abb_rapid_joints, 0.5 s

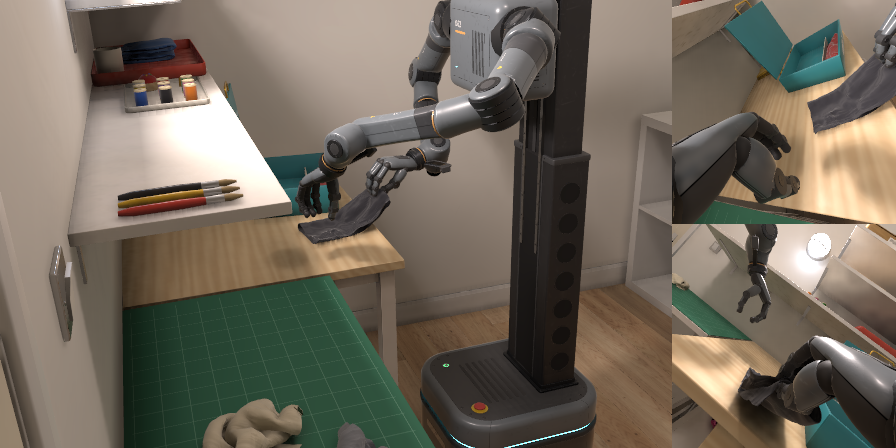R joints -1 55 -76 111 -79 -61 120, 355 -98 870, 62 11 -77, 76 14 63, 0, tips 18 45 120, 25 59 124, 6 58 124, -13 54 121. L joints 50 58 -70 104 75 -38 -9, 562 102 920, -1 -1 -100, -48 88 0, 35, tips 17 -21 124, 26 -72 125, 6 -72 125, -15 -73 121. Torso joints 757. Base. Camera 970 1757 1581, -24 -90 -38, -96 28 -6
T_ROB_R: MoveAbsJ [-1.3,54.7,-75.6,110.9,-79.1,-61.3,119.6], vmax, fine, tool0;
T_ROB_R: g_MoveTo 0.0;
T_ROB_R: Set_thumb [17.6,45.4,120.1];
T_ROB_R: Set_index [24.6,59.0,124.5];
T_ROB_R: Set_middle [5.6,57.5,123.7];
T_ROB_R: Set_ring [-13.2,54.0,121.3];
T_ROB_L: MoveAbsJ [49.9,57.9,-69.5,103.5,75.3,-38.4,-8.6], vmax, fine, tool0;
T_ROB_L: g_MoveTo 34.8;
T_ROB_L: Set_thumb [16.9,-21.0,123.6];
T_ROB_L: Set_index [25.8,-72.2,124.9];
T_ROB_L: Set_middle [5.6,-72.4,124.6];
T_ROB_L: Set_ring [-14.9,-72.5,120.9];
Set_torso [757.1];
Set_base [0.0,0.0,0.0];

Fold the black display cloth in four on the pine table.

T_ROB_R: MoveAbsJ [-2.7,58.7,-72.7,125.0,-63.4,-60.4,103.4], vmax, fine, tool0;
T_ROB_R: Set_thumb [19.7,59.8,113.4];
T_ROB_R: Set_index [23.6,44.6,118.8];
T_ROB_R: Set_middle [5.6,52.2,121.4];
T_ROB_R: Set_ring [-13.3,54.1,121.3];
T_ROB_L: g_MoveTo 34.7;
T_ROB_L: Set_thumb [16.5,-20.6,123.6];
T_ROB_L: Set_index [25.7,-72.3,124.9];
T_ROB_L: Set_middle [5.6,-72.0,124.6];
T_ROB_L: Set_ring [-14.8,-72.6,120.8];
Set_base [0.1,0.0,0.0];
